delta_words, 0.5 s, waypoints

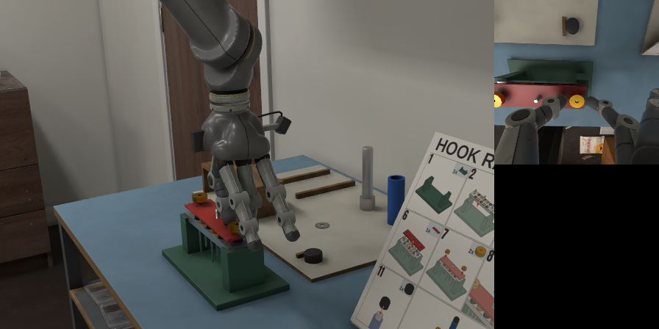R -37 416 1020, 0 100 -1, 44 -1 -90, 34, tips 0 -30 175, 30 125 157, 0 28 178, -30 125 157. Base. Camera 540, -2 31 95, 100 5 0

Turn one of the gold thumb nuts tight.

R tipaway 0 close 8t500504500i500499500m500495500r500500500 B500500500
